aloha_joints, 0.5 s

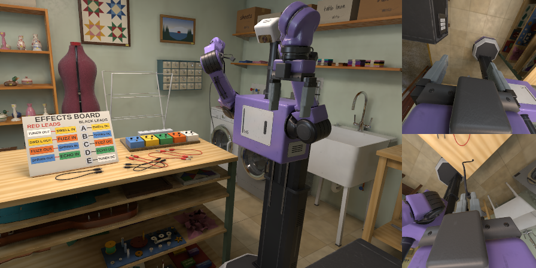R joints 138 -13 -131 116 62 -125 -52, 36 -449 1298, -8 6 -100, -55 -83 0, 11. L joints 170 -20 -47 93 59 -116 -6, 383 394 1304, 0 0 -100, 0 -100 0, 94. Torso joints 773. Base. Camera 924 868 1413, -49 -83 -26, -86 50 3
[2.963, -0.345, -0.815, 1.621, 1.038, -2.018, -0.107, 1.00, 2.414, -0.230, -2.281, 2.021, 1.079, -2.187, -0.912, 0.11, 0.773, 0.000, 0.000, 0.000]

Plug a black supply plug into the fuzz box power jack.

[2.964, -0.346, -0.814, 1.621, 1.038, -2.018, -0.107, 1.00, 2.462, -0.128, -2.333, 2.135, 0.910, -1.901, -1.203, 0.00, 0.773, 0.000, 0.000, 0.000]
